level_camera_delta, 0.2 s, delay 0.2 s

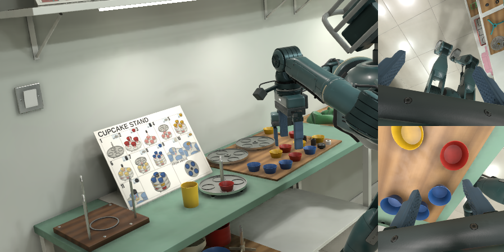R 326 589 1826, 0 100 1, 100 0 -7, 68. L 231 387 1231, 0 100 0, -12 0 99, 110. Base. Camera 689, -3 26 97, 99 10 0

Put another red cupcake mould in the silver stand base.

R535524531500503499500 L500500500500500500500 B500500500
